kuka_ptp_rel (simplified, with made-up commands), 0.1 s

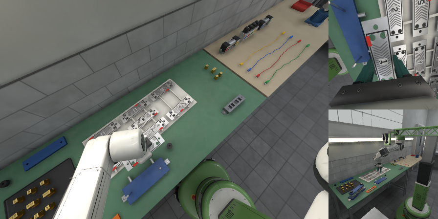R joints -94 87 123 117 -71 -63 60, 572 210 968, 0 0 -100, 100 3 0, 53. Torso joints 592. Base. Head -37 66. Camera 490 159 1490, 33 -25 -91, -60 -80 0

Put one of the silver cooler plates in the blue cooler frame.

PTP_REL {A1 -2.68, A2 0.90, A3 0.58, A4 -1.11, A5 -1.08, A6 1.58, A7 4.43}
GRIP(44.0)
